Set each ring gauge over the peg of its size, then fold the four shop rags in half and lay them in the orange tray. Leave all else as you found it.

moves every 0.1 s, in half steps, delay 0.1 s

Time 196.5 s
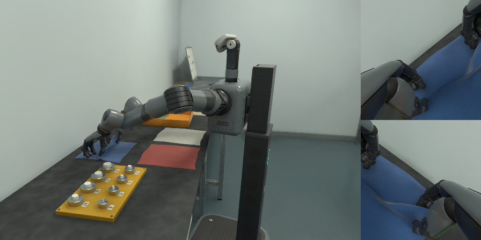C516 R413620582498600492401499513032t518530622i526573624m506585623r484584621e505570646 L404620540501600507596501473025t518468622i526431623m506421624r485426621e498542483

Rt499496501i500498500 Li500499501r500504500
Rm500491500r501491500 Lm500505500r500503500
Rt499494501m500493500
R504510499i500501500r500497500 L503506497t500505501r500502500
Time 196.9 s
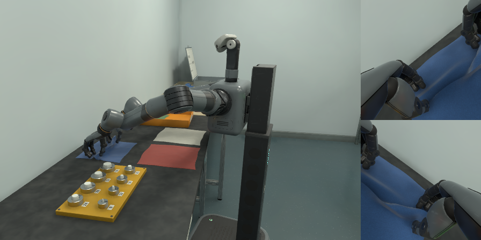C516 R413620583498600493401499513030t517528622i526569624m506580624r485570621e505570647 L404620540501600507596501473027t517470622i526430625m506424624r486432621e498541483

Rt500496501
R504510501t500497501i500501501
Rt500494501i500505501m500495500r499506500 Lt499505501
Rt500488500i501510500m500501500r499510500
Rt500480500i501515500m500507500r499516500
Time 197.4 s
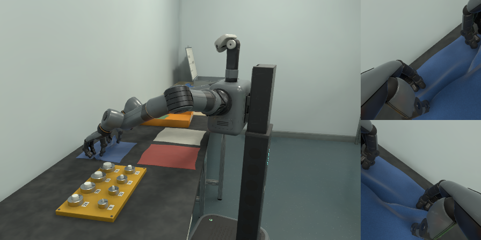C516 R413620583497600493401498513036t517523623i526571625m506580624r485569621e505570646 L404620540501600507596501473027t517471622i526430625m506425625r486433621e498541483

Rt500479499i501512500m500508500r499514500
Rt500481499m500509500
Rt500485499
Ri500501500m500508501
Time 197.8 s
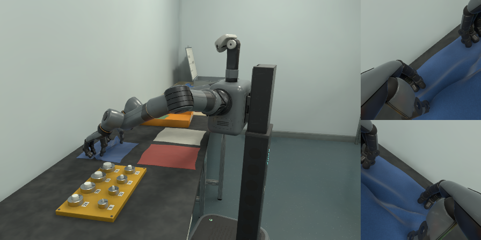C516 R414620583498600493401499513064t517504623i527586625m506583623r484585621e505570646 L405620540501600507596501473027t517471623i526430625m506425624r486433621e498541483

Rt500504501m500508502r500501500
Rt500509501m500509502r500501500
hold
Rt500506500m500509502
